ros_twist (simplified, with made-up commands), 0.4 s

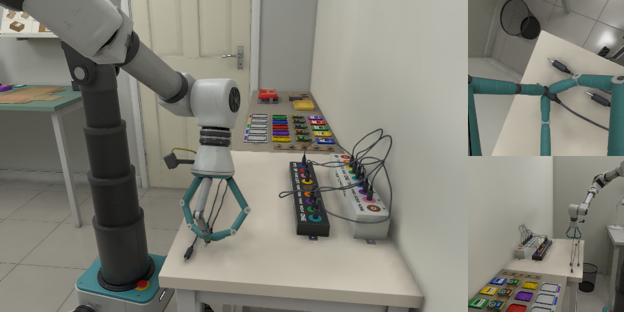R 430 -326 18, 2 -35 -94, -5 93 -35, 8, tips 0 -9 165, 10 6 166, -9 4 167. Base. Camera 611 -817 426, -23 90 -38, 97 25 0

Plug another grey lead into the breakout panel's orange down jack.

twist: {linear: {x: 0.001, y: -0.001, z: 0.001}, angular: {x: 0.00, y: 0.00, z: 0.00}}
gripper: {position: 0.000}
thumb: {thumb_x: 0.000, thumb_y: 0.000, thumb_z: 0.000}
index: {index_x: 0.000, index_y: 0.000, index_z: 0.000}
middle: {middle_x: 0.000, middle_y: 0.000, middle_z: 0.000}
cmd_vel: {linear: {x: 0.000, y: 0.000}, angular: {z: 0.000}}
